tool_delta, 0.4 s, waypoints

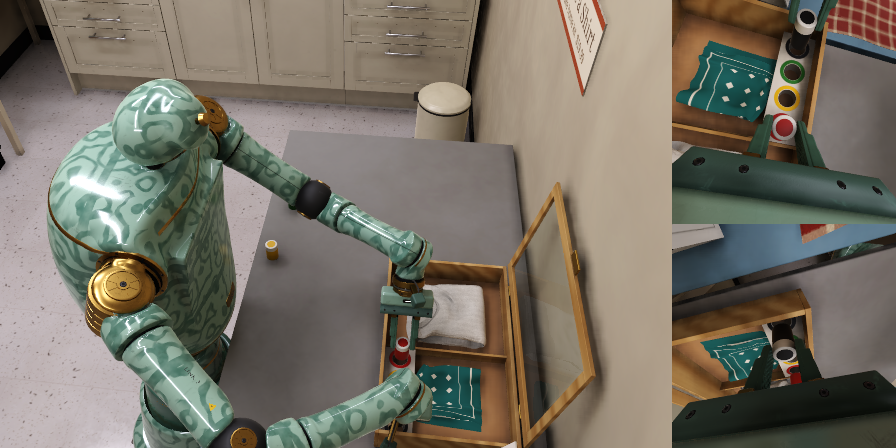R 113 1163 597, 4 94 34, -99 -1 13, 31. L 134 1169 761, -7 85 -52, -99 -1 12, 31. Base. Camera 1261, -1 72 69, 100 1 0

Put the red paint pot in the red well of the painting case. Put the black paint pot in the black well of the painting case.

R501500502500500500496 L499500503500500500495 B500500500
